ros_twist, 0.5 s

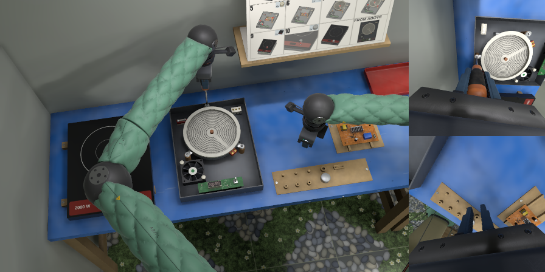R 656 -120 117, 0 0 -100, 75 -66 0, 17. L 923 147 208, 0 0 -100, -95 30 0, 29. Base. Camera 105 317 1415, 46 -8 -89, -26 -96 -5

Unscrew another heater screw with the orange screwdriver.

right_twist: {linear: {x: 0.000, y: 0.000, z: 0.000}, angular: {x: 0.00, y: 0.00, z: 0.00}}
right_gripper: {position: 0.017}
left_twist: {linear: {x: -0.001, y: -0.001, z: -0.017}, angular: {x: 0.00, y: 0.00, z: -0.61}}
left_gripper: {position: 0.000}
cmd_vel: {linear: {x: 0.000, y: 0.000}, angular: {z: 0.000}}
